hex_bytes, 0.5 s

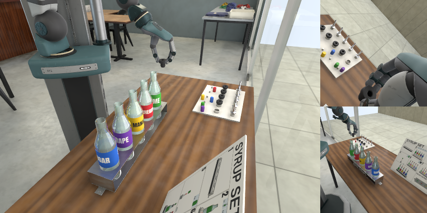R 8 241 715, 1 100 0, 97 -1 -23, 21, tips 15 29 124, 24 65 125, 6 65 125. Base. Camera 506, 0 54 84, 100 1 0

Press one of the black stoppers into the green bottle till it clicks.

7926A88898027F7838F037F47CE8148048118077FE812801800800800
